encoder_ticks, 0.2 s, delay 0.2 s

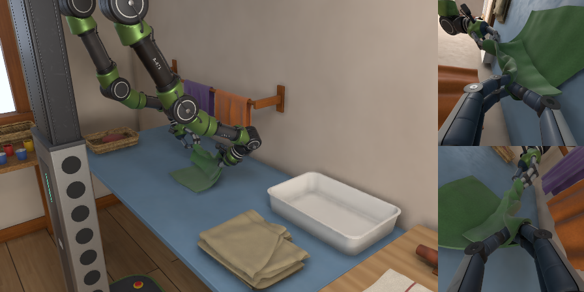R joints 6 19 46 31 -91 -67, 522 -81 114, 16 89 -43, 69 21 69, 0, tips 0 -6 145, 12 3 148, -12 4 147. L joints 10 13 57 26 -81 -88, 522 120 115, 15 -89 -42, -31 36 -88, 0, tips 0 3 140, 12 -5 144, -12 -5 144. Torso joints 837. Base. Camera -406 -1345 811, 54 75 -38, 80 -60 -3
2112,2268,2568,2400,1017,1289,0,0,-6,145,12,3,148,-12,4,147,2159,2201,2695,2344,1126,1049,0,0,3,140,12,-5,144,-12,-5,144,837,0,0,2048

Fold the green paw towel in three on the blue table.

2127,2282,2525,2462,1001,1361,0,0,23,127,12,-22,133,-12,-19,133,2158,2215,2672,2343,1116,1063,0,0,-14,130,12,10,136,-12,11,136,837,0,0,2048
